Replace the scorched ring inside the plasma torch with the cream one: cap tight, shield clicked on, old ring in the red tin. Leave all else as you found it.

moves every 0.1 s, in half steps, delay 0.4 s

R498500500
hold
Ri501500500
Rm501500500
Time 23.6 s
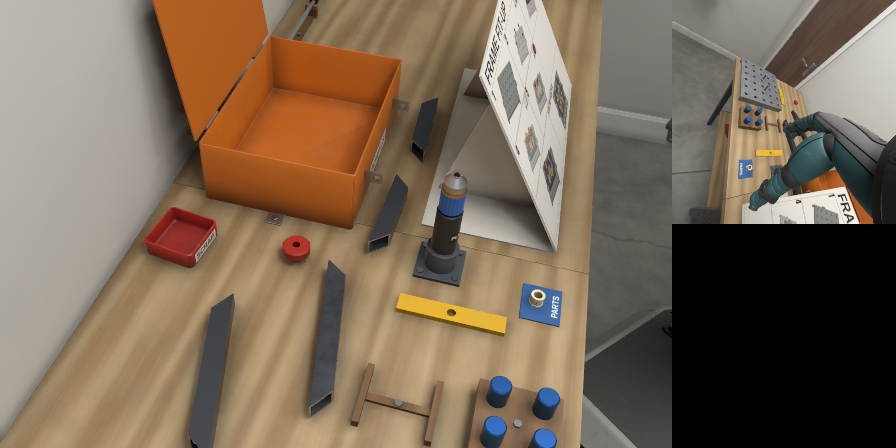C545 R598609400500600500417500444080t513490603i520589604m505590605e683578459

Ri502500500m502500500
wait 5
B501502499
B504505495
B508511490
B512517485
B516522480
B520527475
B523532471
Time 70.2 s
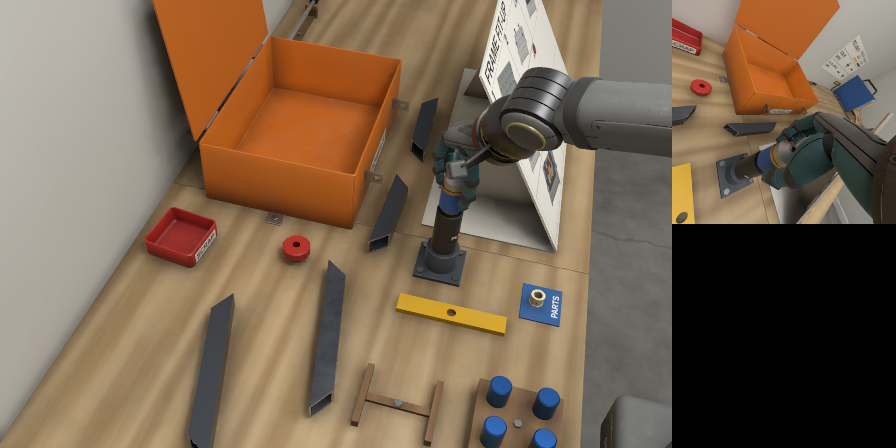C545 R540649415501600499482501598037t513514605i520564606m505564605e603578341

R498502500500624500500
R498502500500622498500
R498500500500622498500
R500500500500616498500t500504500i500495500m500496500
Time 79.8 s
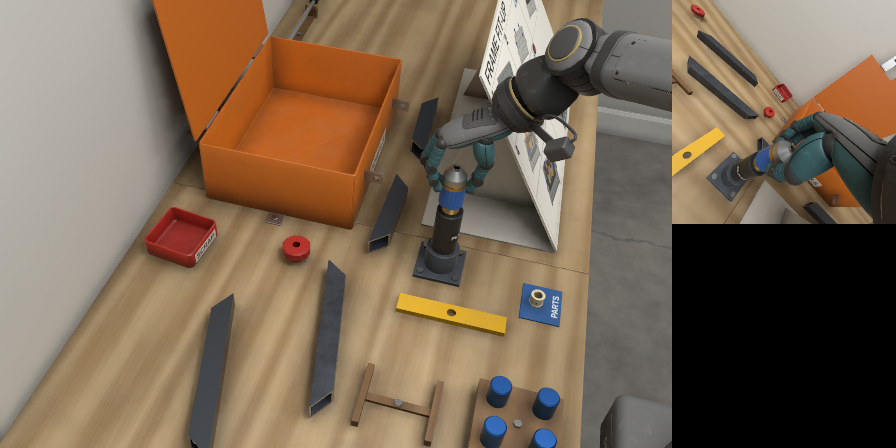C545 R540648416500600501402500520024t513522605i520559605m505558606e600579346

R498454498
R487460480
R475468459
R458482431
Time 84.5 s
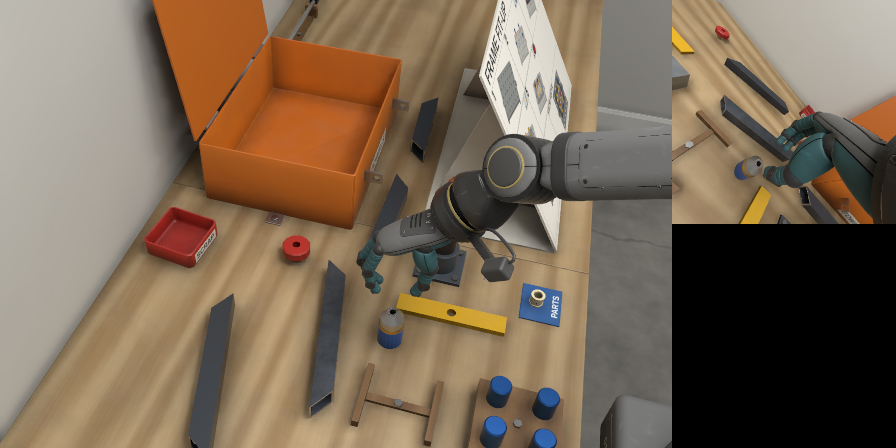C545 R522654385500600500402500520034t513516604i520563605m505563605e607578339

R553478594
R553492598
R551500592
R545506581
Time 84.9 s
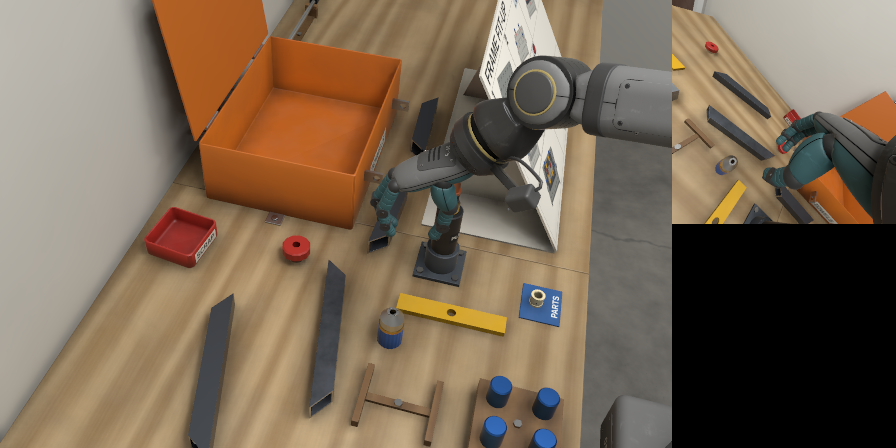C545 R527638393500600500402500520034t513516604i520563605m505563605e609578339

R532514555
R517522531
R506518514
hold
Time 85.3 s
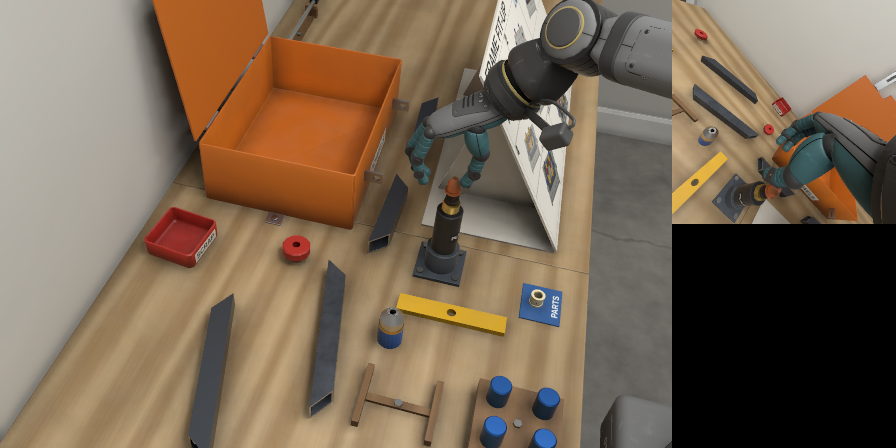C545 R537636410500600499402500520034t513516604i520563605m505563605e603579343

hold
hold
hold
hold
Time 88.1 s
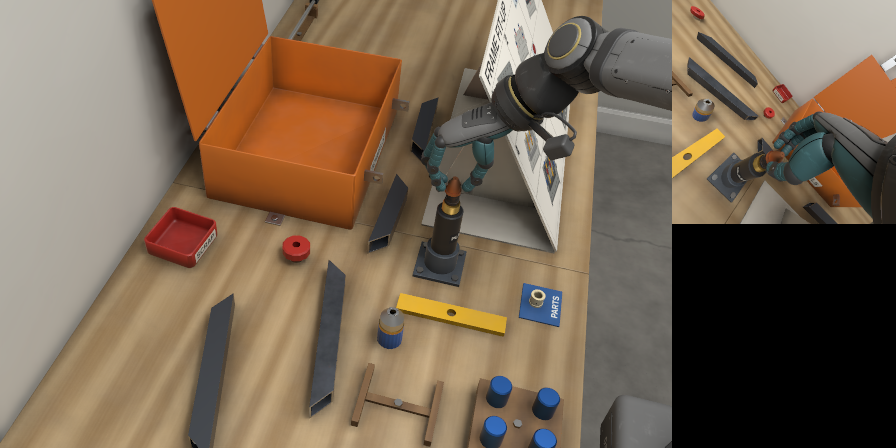C545 R540647416500600500402500520016t513524604i520554605m505553605e600579347

Rt500502499i500499499m500499499
Rt500507498i499498499m500498498
Rt501512497i499498498m500497498
Rt500508498m500498499
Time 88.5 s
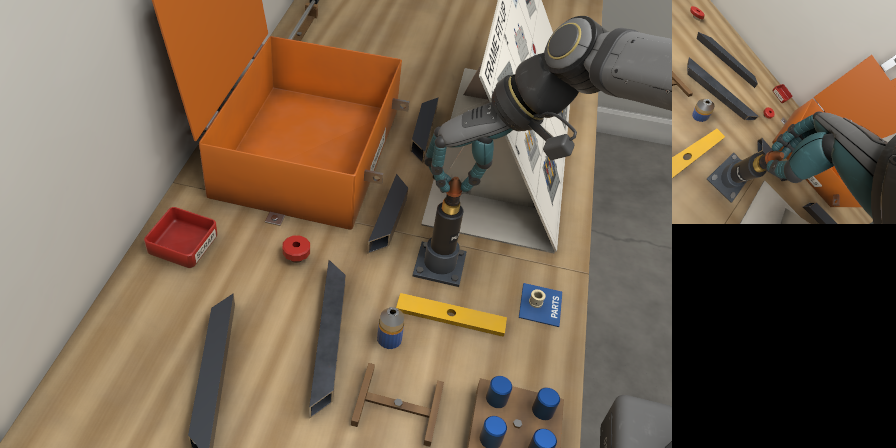C545 R540647416500600500402500520011t513525605i520549606m505549606e600579347

R498494500m500497499
R498486500i499496499
R498480500
R500478502
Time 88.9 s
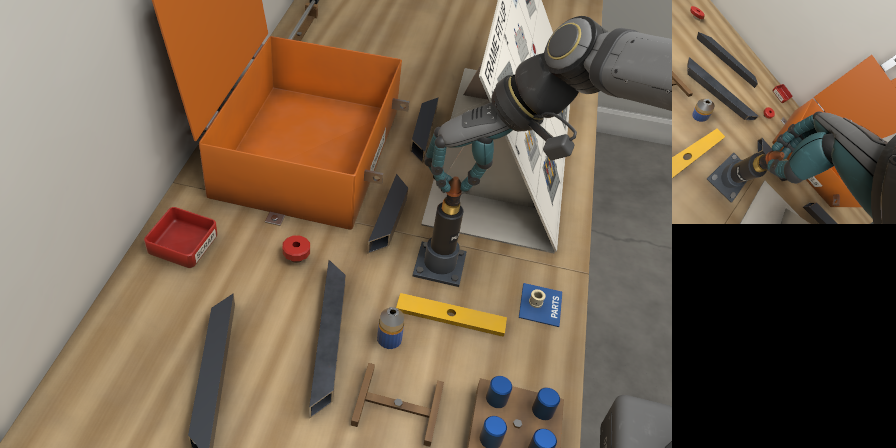C545 R540647416500600500402500520009t513527604i520549605m505549605e600580347

R500484502
hold
hold
hold
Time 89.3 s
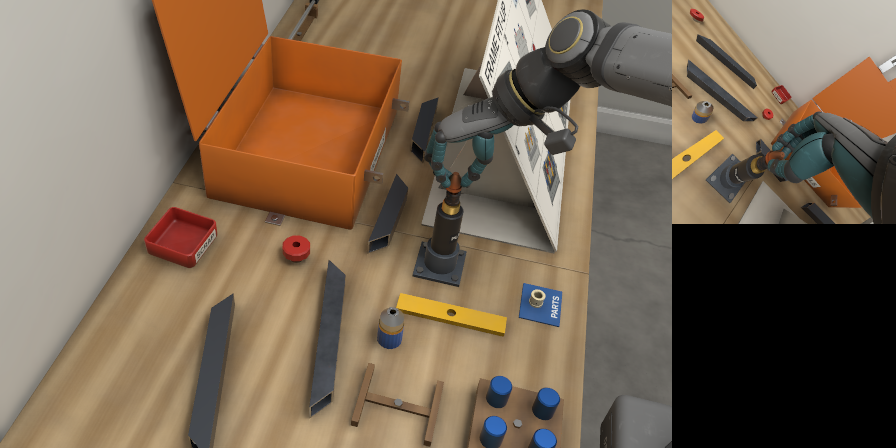C545 R539644416500600500402500520010t513527604i520549605m505549605e600579346

R499490484500498500500
R501480462500494500500
R504482430500490500500
R505492406500488500500
R508502390500486500500
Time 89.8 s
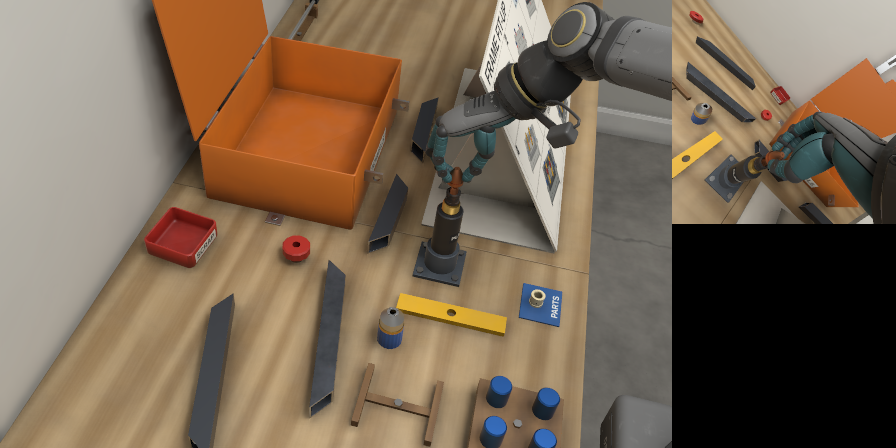C545 R540643416500600500402500520010t513527604i520549605m505549605e601579346

R508512388500486500500t501508498m500496498
R507536398498486500500t501509497i499495498
R505562412498486500500t501510497m499495498
R502588440498486500500
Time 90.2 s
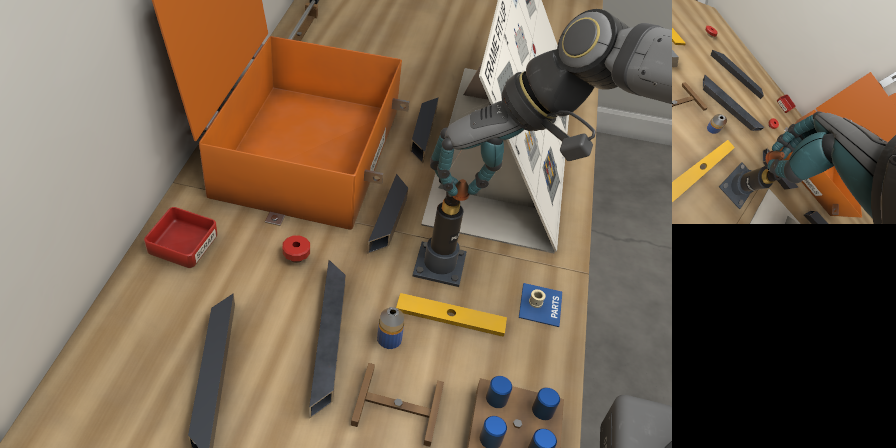C545 R540641403500600500401500514010t513527604i520549605m505549605e612578338

R501602464500486498500
R500612486500486498500
R500612496500486500500
R500600500500488500500
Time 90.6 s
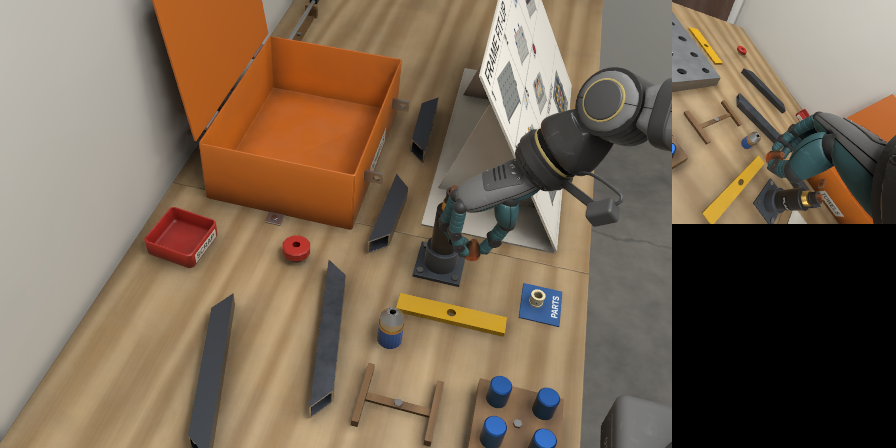C545 R542649384499600500400499505009t513527604i520549605m505549605e621579333

R500584502500492500500
R500560502500494500500
R500542502500496500500
R500526502
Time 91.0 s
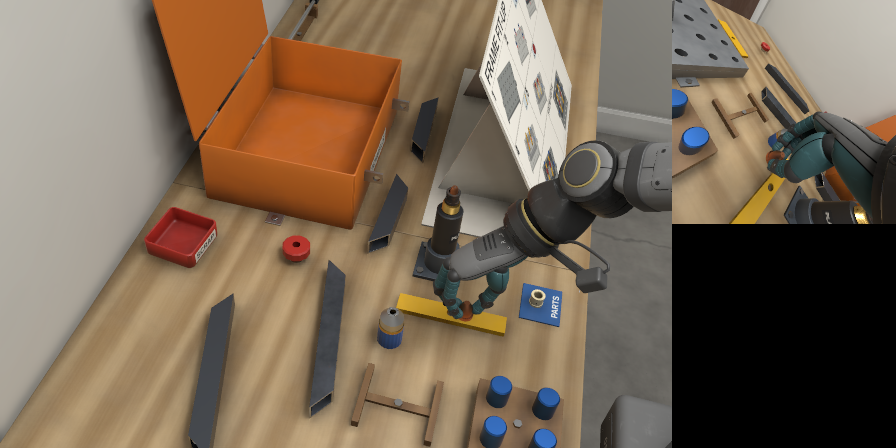C545 R542669381500600500400500496009t513527604i520549605m505548605e611578339

R498520502
R498512500
hold
R500500500
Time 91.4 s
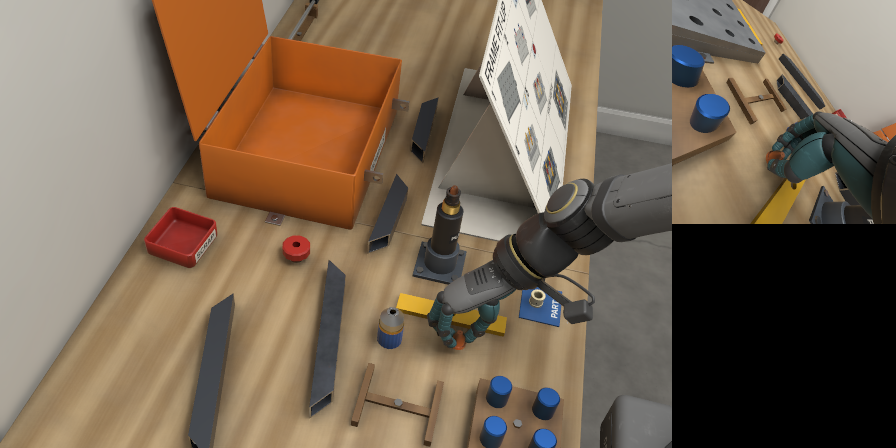C545 R542680381500600500400500493009t513527604i520549605m505548605e602579342

hold
hold
Rt500505499i500497499m500498499
Rt500499500i500499500m500499500
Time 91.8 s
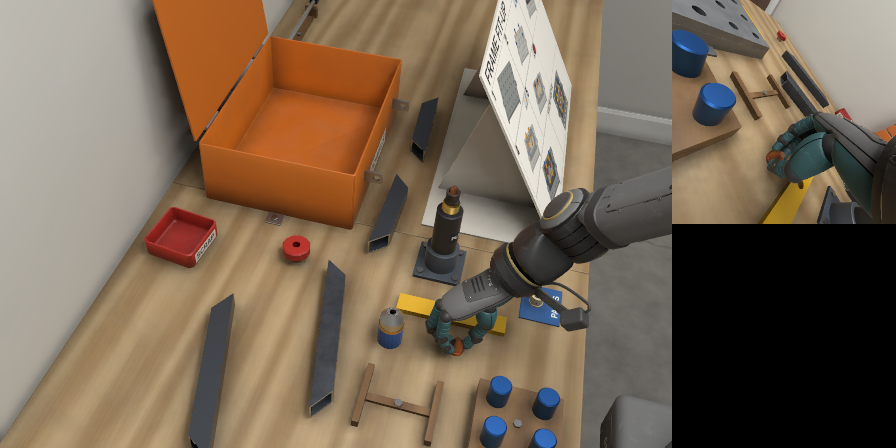C545 R542682381500600500400500493009t513527604i520549605m505548605e601579343

Ri500501500m500501500
Rt500499500i500502500m500502500
Rt500499500i500503500m500503500
Rt500498500i500503500m500503500
Rt500494500i500507500m500509500
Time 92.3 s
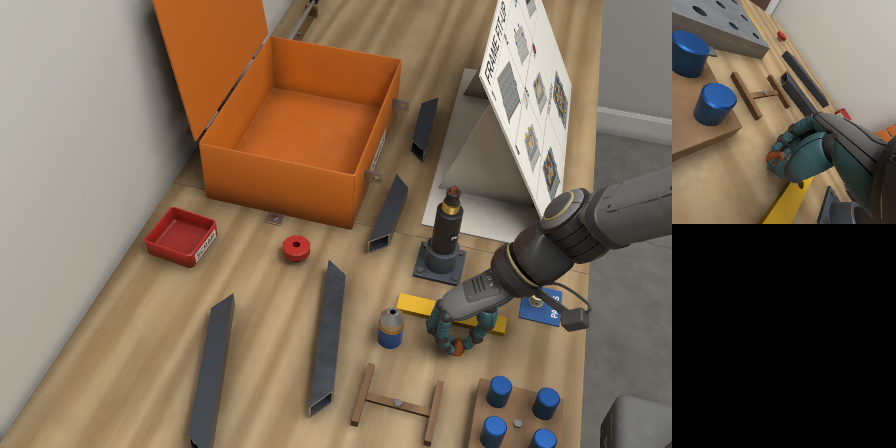C545 R542682381500600500400500493010t513526604i520549605m505548605e601579343

Rt500495500m500507500
Rt500497500i500505500m501506500
hold
R500490502t500496500i500505500m501505500
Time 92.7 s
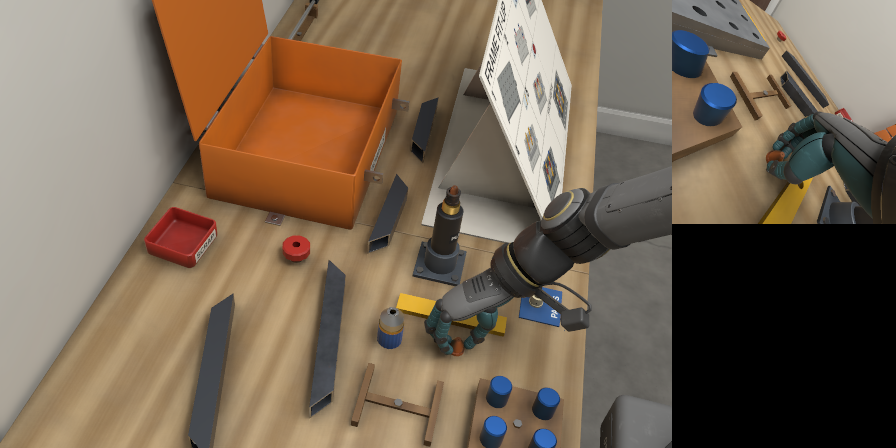C545 R542682381500600500400500493015t513524604i520552605m505552605e601579343

R500470502
R498444500500502500500
R498422500500506500500
R498404500500510500500
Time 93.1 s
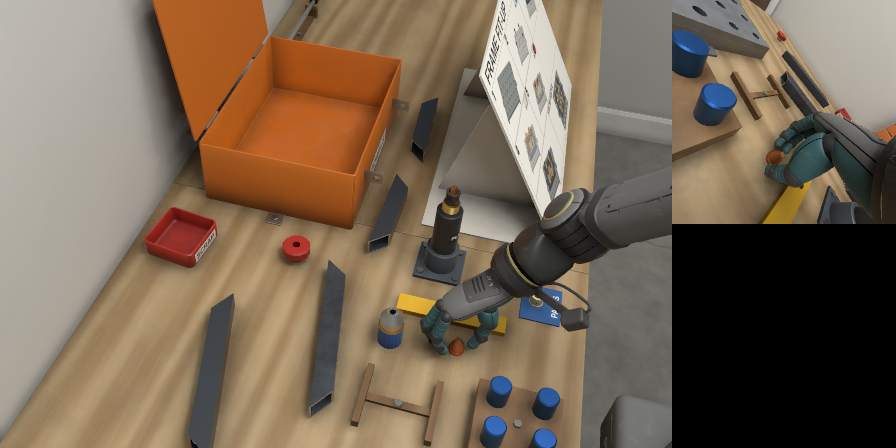C545 R542682381500600500400500493026t513520604i520558605m505559605e601579343

R500390502500512500500
R500382510500514500500e559506460
R499382520500514500500
R495396544500516498500
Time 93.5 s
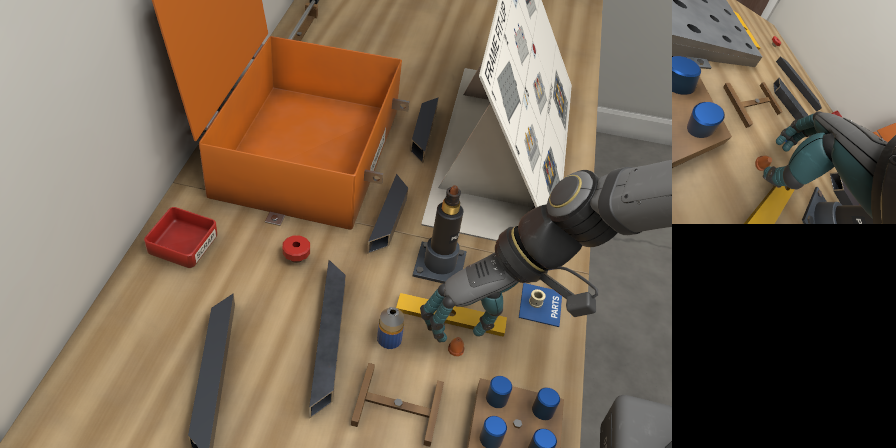C545 R542671381500600500400500495033t513517604i520562605m506563605e612578338

R492418574498516500500
R491446600498514500500
R492472614500514500500
R492492616500514500500
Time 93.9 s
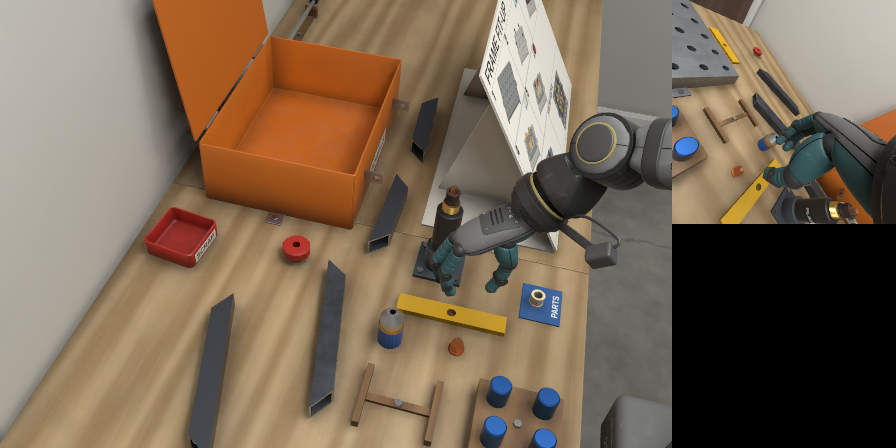C545 R542650383499600500400499503033t513517604i520562605m506563605e620579333

R492502608500514500500
R493512586500512500500
R496524554502508500500
R499524526502506500500
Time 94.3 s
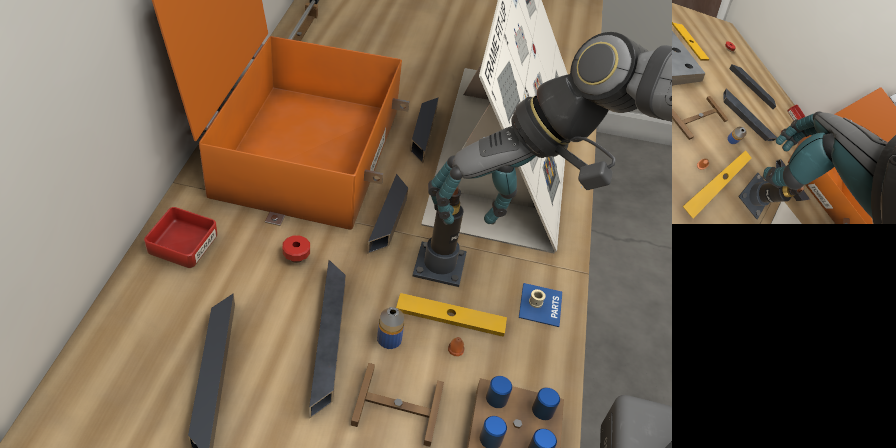C545 R541640401500600499401500513033t513517604i520562605m506563605e609578340

R500516508
hold
hold
hold
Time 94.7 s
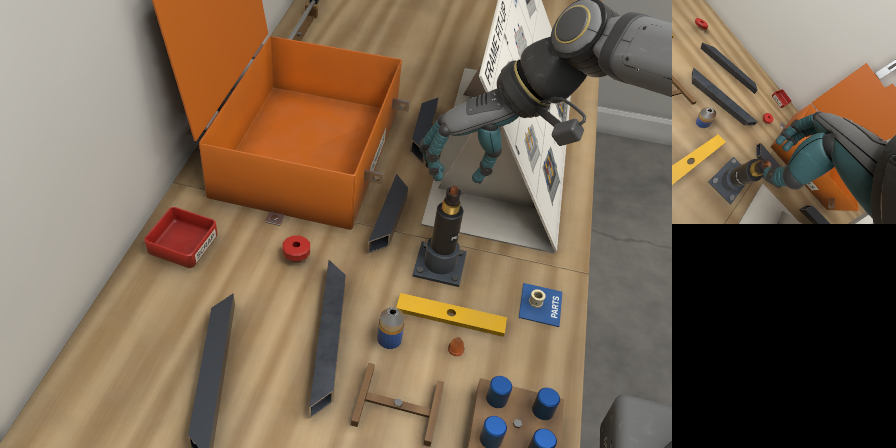C545 R540643415500600499402500519033t513517604i520562605m506563605e600579346

R498512500t500501500
R498524500502498500500t500505500i500498500m500498500
R498530500t500502500
R500526500t500502500i500499500m500499500
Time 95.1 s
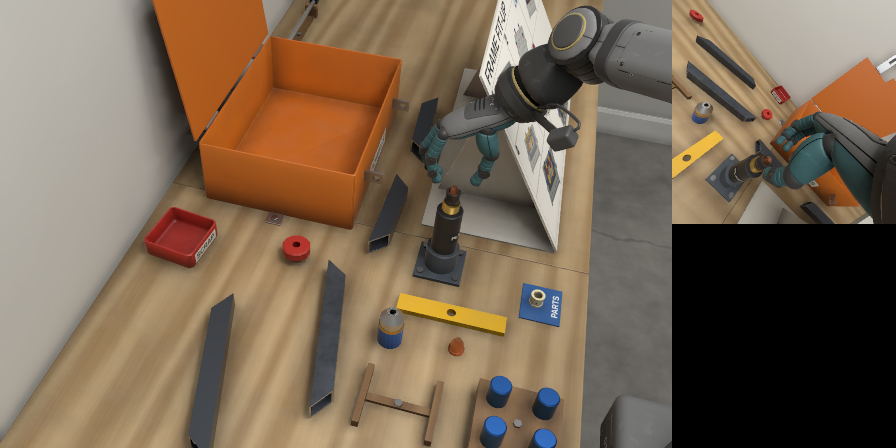C545 R540644416500600500402500520033t513517604i520562605m506563605e600579346

R500522500t500505500i500497500m500497500
R500520502t500499500i500501500m499500500
R498514502t500504500i500498500m500498500
Rt500498500i500499500
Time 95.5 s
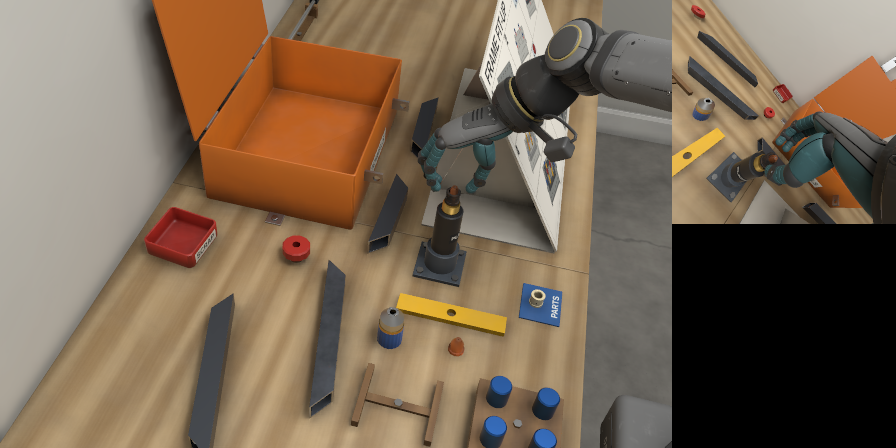C545 R540649416500600501402500520029t513519604i520561605m506561605e599580346

Ri500499500
R500500500t500501500i500498500m500498500
Rt500504500i500496500m500496500
Rm500496500
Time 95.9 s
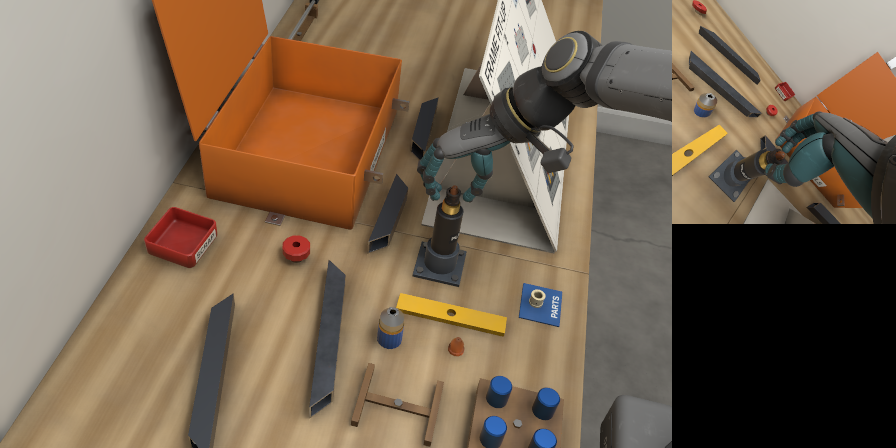C545 R540651416500600501402500520026t513521604i520559605m506559605e599580347

Rt500504500i500496500m500496500
Rt500503500i500496500m500496500
Rt500503500i500496500m500496500
Rt500503500i500496500m500496500
Rt500499500i500495500m500495500
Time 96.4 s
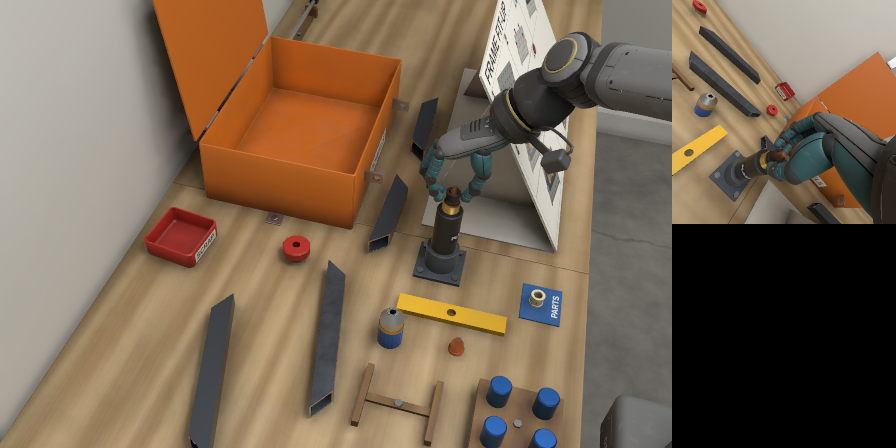C545 R540652416500600501402500520018t513524604i520555605m506555605e599580347

Rt500501500i500499500m499500500
Rt500506498i499499499m500499499
Rt501512497i499498499m500498499
Rt501512496i499496498m500496498
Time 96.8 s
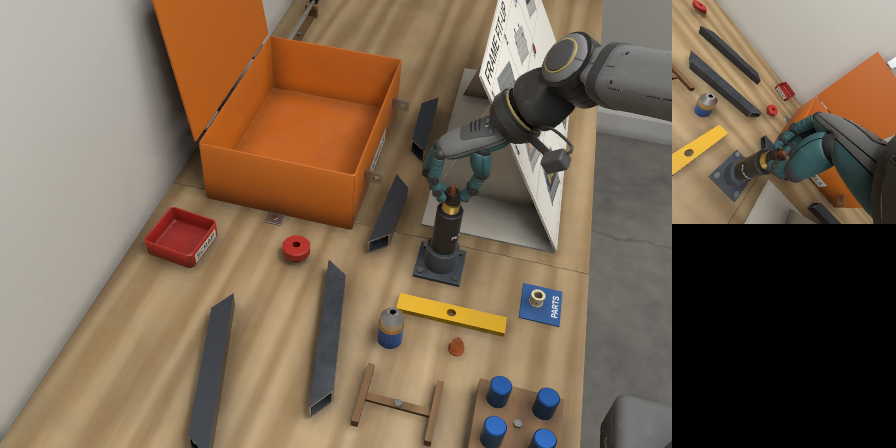C545 R540651416500600501402500520013t513525605i520552606m506551605e599580347

R500498500t501510497
R498492500i499494498m500494497
R498486500m500495498
R498476500
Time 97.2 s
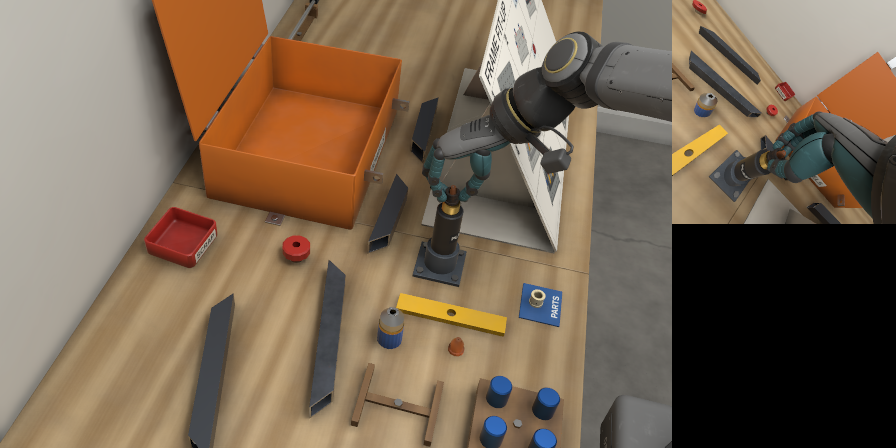C545 R540651416500600501402500520012t513527604i520552605m505551605e599580347

R500470500
R500468500
R500468500
hold
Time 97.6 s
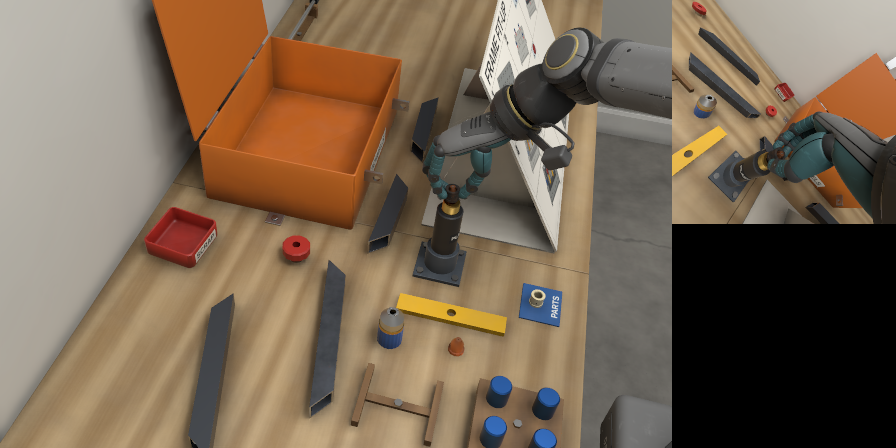C545 R540649416500600501402500520011t513527604i520552605m506551605e599580347

R498490502
hold
hold
R500500500
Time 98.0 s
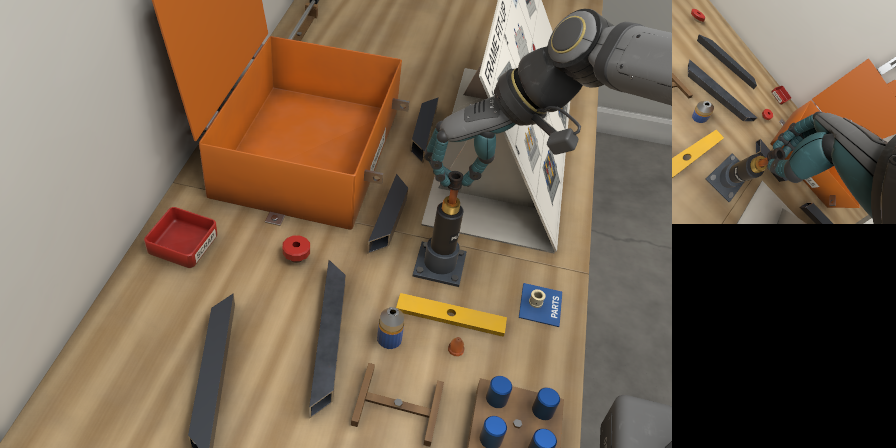C545 R540644416500600501402500520011t513527604i520552605m506551605e601579346

R498498498
R482492491500502502500
R459486481500504506500
R431486468502506508500
R407492461504508510500
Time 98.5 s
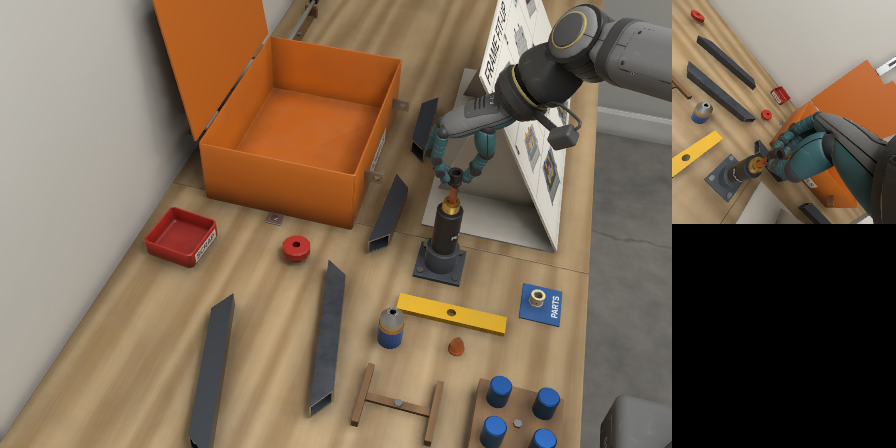C545 R540643416500600501402500520011t513527604i520552605m506551605e601579346

R389498464504508510500
R381500476504510512500
R380500494504510512500
R378500510504510512500
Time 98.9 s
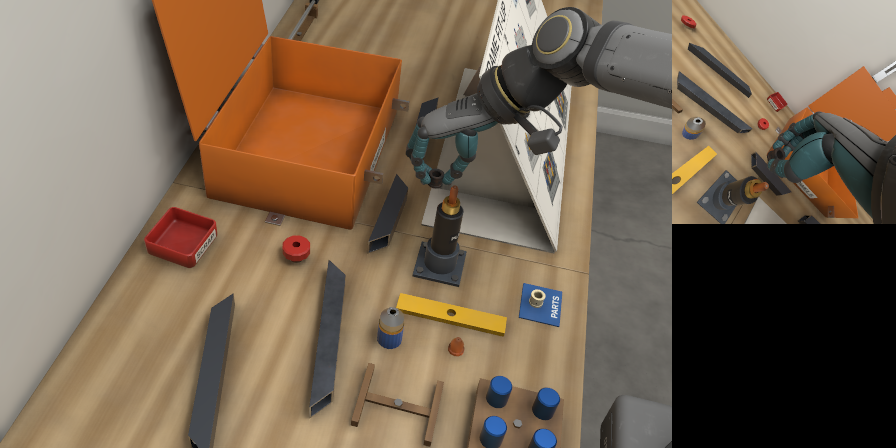C545 R529641411496600502403495523011t513527604i520552605m506551605e600579344

R379500520504508512500
R379502526504508514500
R379500528504510514500
R379500528504510514500
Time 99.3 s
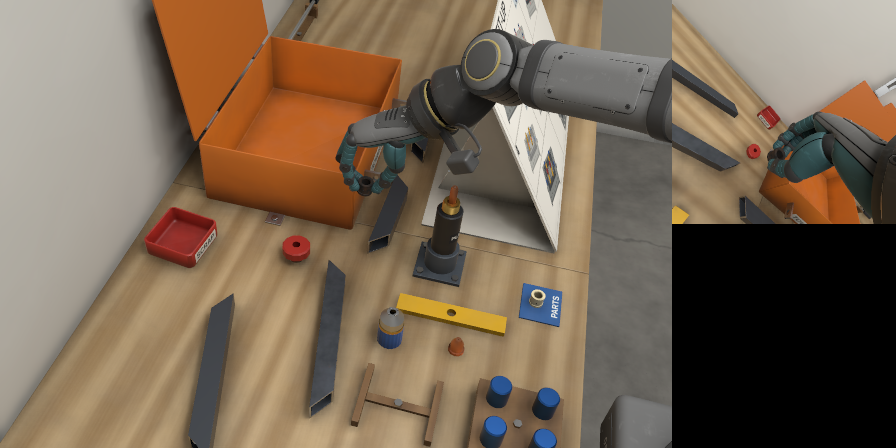C545 R507641409489599505405488529011t513527604i520552605m506551605e590582347

R379502528504510512500
R381506528506510512500
R383518528506510514500
R389536526506508514500
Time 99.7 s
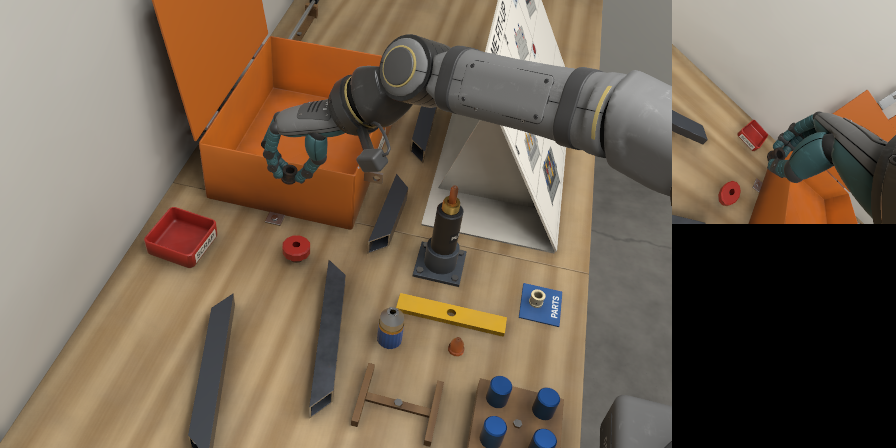C545 R484641413482598508408481534011t513527604i520552605m506551605e575590352

R405562523504508514500
R425584519504510514500
R450596514504510514500
R472596509504508512500
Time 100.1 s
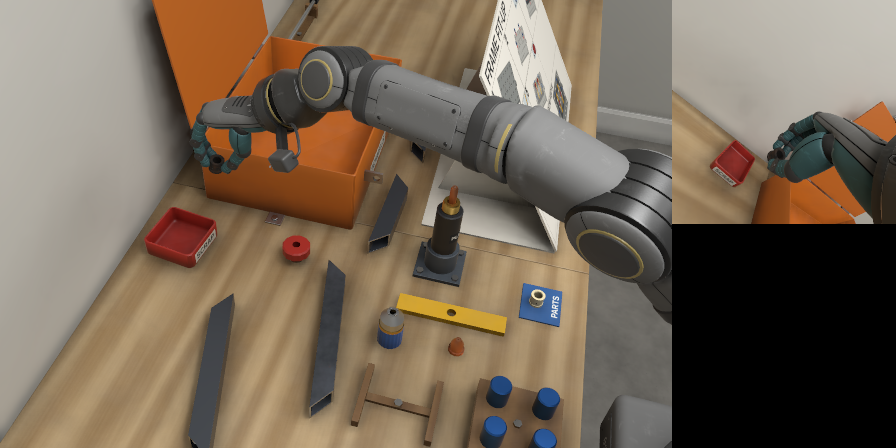C545 R462644418476596512412473538011t513527604i520552605m506551605e560606358

R488578506504506510500
R496558504504506506500
R500530502
hold
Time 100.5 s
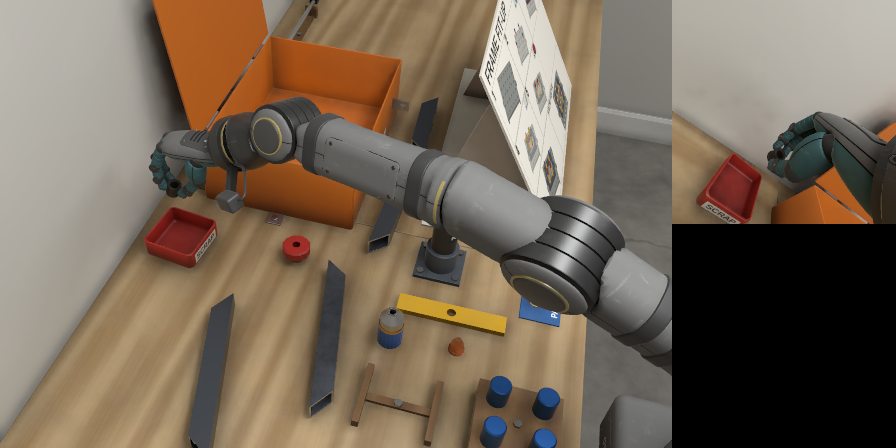C545 R451660421469594516416465543011t513527604i520552605m506551605e554620361

R502502500
hold
hold
hold
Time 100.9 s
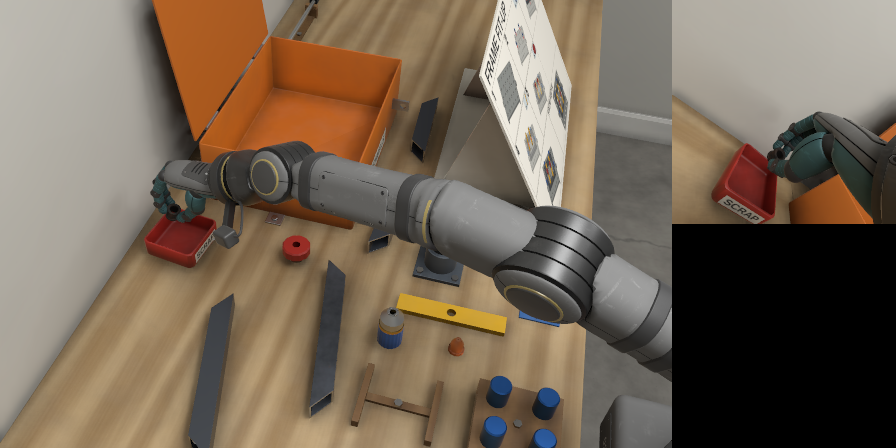C545 R450668421467593518418463544011t513527604i520552605m506551605e553622360

hold
hold
R502498502
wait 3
R496514506
R492528510
R492540510
R494540506
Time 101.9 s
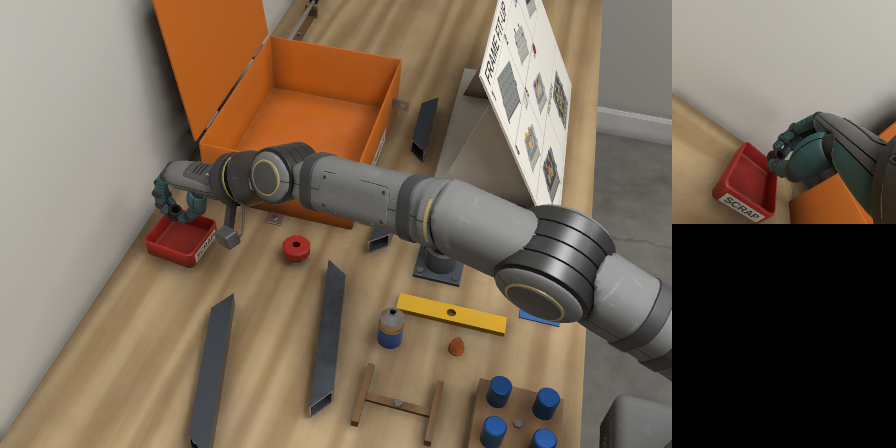C545 R451668421467593519418463544011t513527604i520552605m506551605e553621361

R498534504
R500530502
R500522500
R500518500
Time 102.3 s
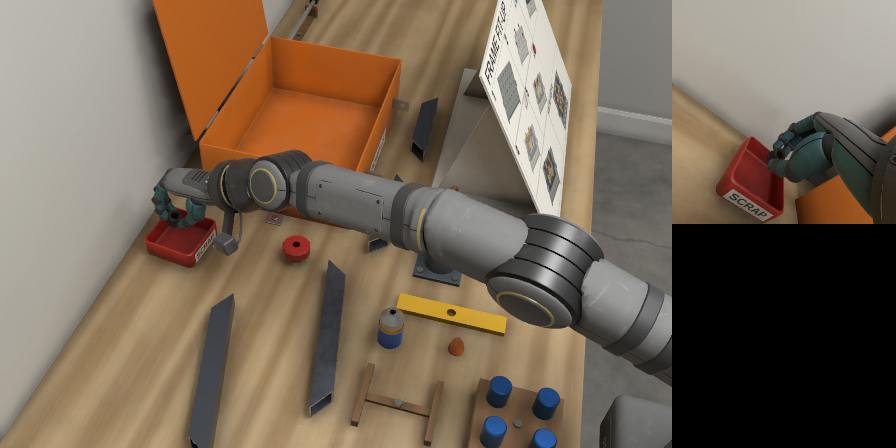C545 R449674423468593518418463544011t513527604i520552605m506551605e552627362

hold
hold
hold
Rt501507498i500496499m499496499
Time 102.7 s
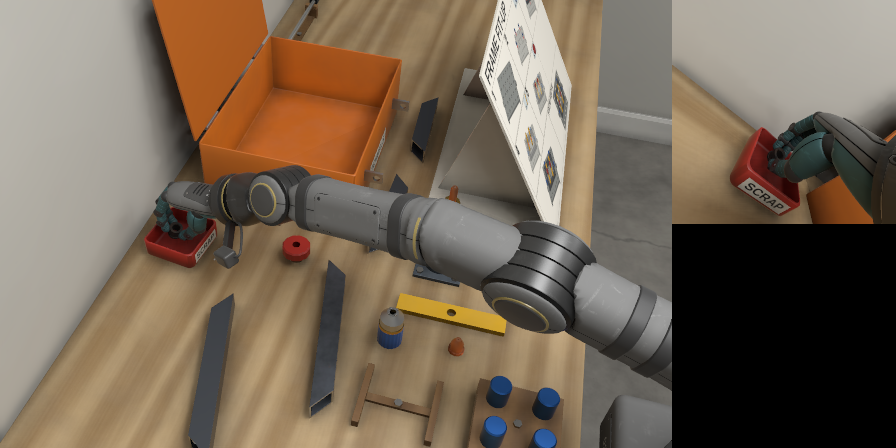C545 R449679423467593519418463544011t513527604i520552605m506551605e552629363

Rt500502500i500499500m500499500
Rt500499500i500501500m500501500
Rt500499500
Rt500498500i500502500m500502500
Rt500498500i500503500m500503500
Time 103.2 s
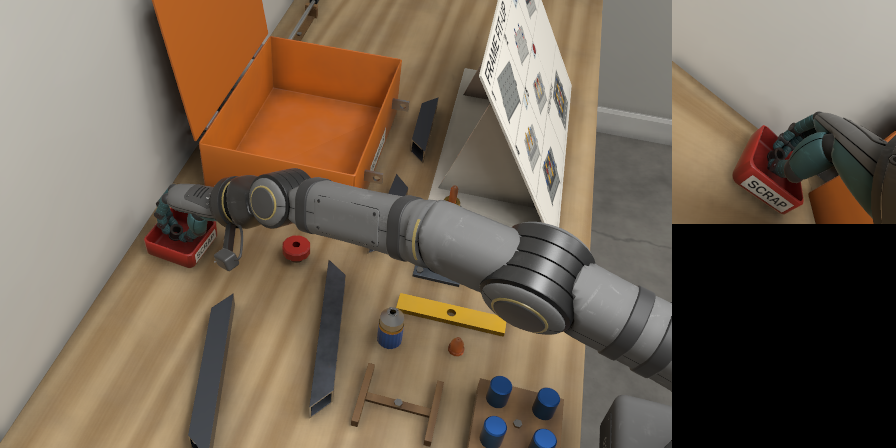C545 R449680423467593519418462544011t513527604i520552605m505551605e552630363

Rt500496500i500504500m500504500
Rt500497500m500504500
Rt500497500m500503500
Ri500501500m500502500
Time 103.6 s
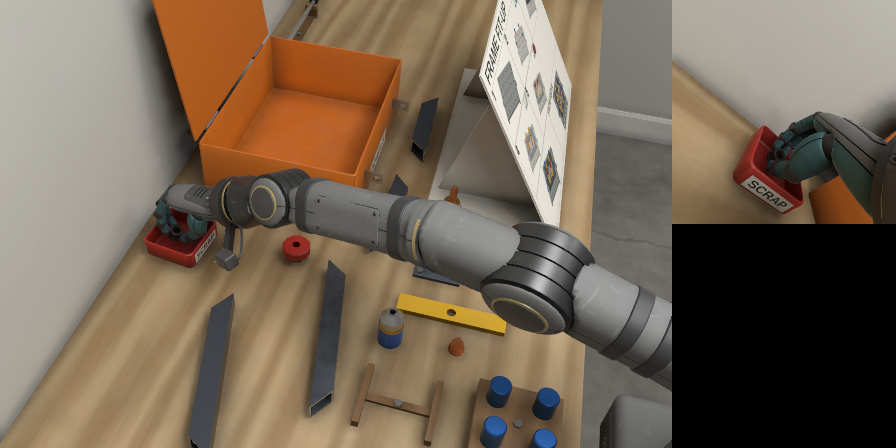C545 R449680423467593519418463544015t513525604i520554605m505553605e552630363

R500496500i500501500
R500480500m500501500
R500460500t500497500i500503500m500503500
R502444500500498500500t500495500i500505500m500505500
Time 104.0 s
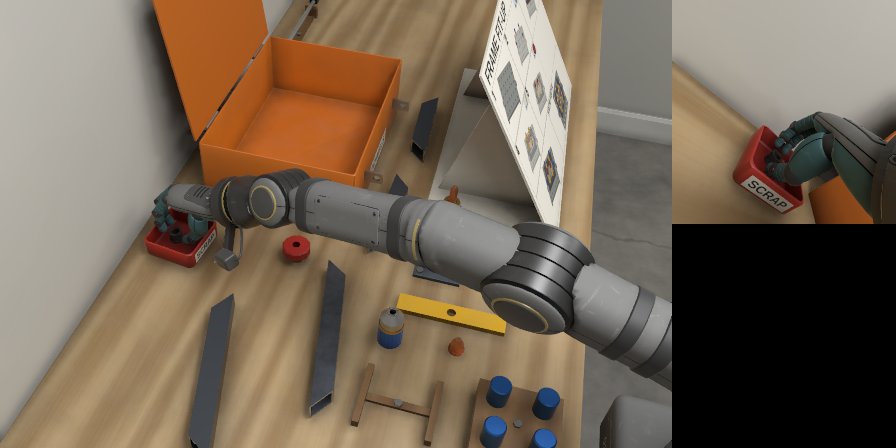C545 R449679423467593519418463544023t513522604i520557605m505557605e552630363

R506436500498496498500
R528436495498494496500
R556442488498490494500
R585458475498488492500e560378488
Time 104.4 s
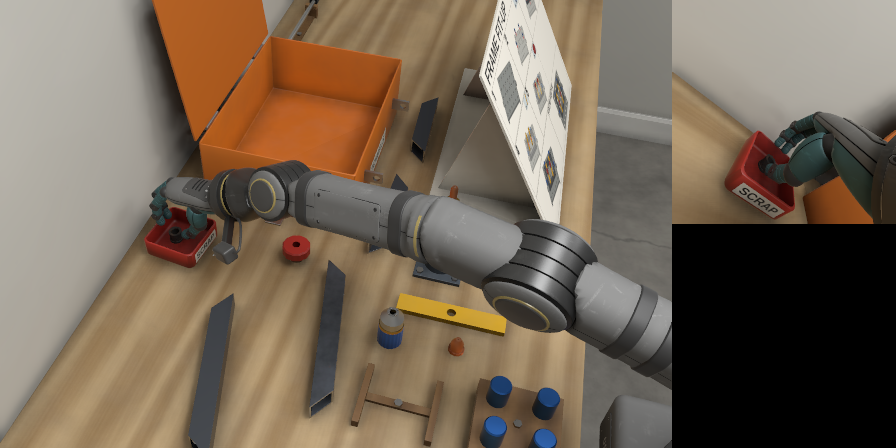C545 R449674423467593518418463544028t513519604i520560605m506560605e552627363

R603476465498486490500e578380491
R613488460498484488500e588394497
R617492460498484488500
R617492462498484488500
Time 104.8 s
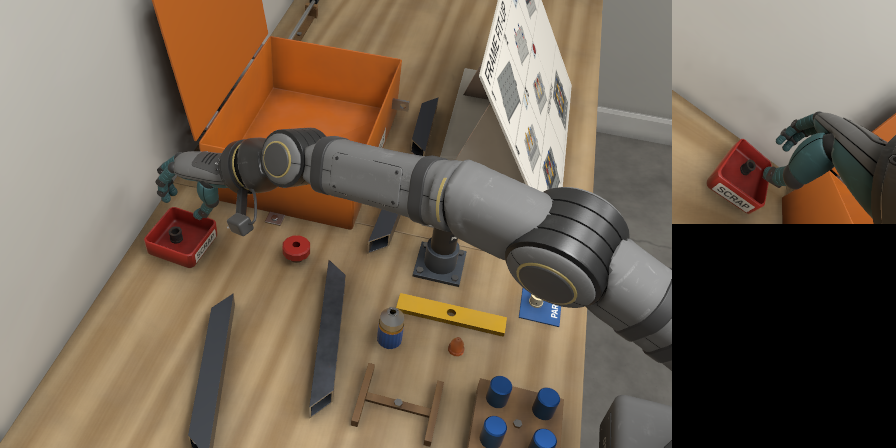C545 R458663421469594516415465540033t513517604i520563605m506563605e558612362

R617492462496486490500
R617492464496486490500
R617492464496486490500
R615494464496486488500
